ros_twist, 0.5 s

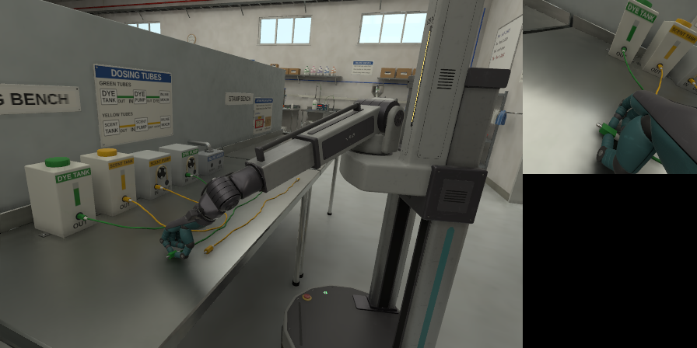R 632 432 1, 12 23 -97, 90 -44 0, 0, tips 18 34 104, 20 57 102, 6 34 82, -8 30 74, -17 31 66. Base. Camera 354 1099 443, 8 -96 -27, -99 -10 6

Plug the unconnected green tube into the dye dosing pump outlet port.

twist: {linear: {x: 0.064, y: -0.085, z: 0.102}, angular: {x: 0.01, y: 0.01, z: -0.04}}
gripper: {position: 0.000}
thumb: {thumb_x: -0.002, thumb_y: -0.016, thumb_z: 0.011}
index: {index_x: -0.005, index_y: 0.019, index_z: 0.018}
middle: {middle_x: 0.000, middle_y: -0.003, middle_z: -0.012}
ring: {ring_x: 0.001, ring_y: -0.002, ring_z: -0.007}
little: {little_x: 0.001, little_y: -0.001, little_z: -0.010}
cmd_vel: {linear: {x: 0.000, y: 0.000}, angular: {z: 0.000}}
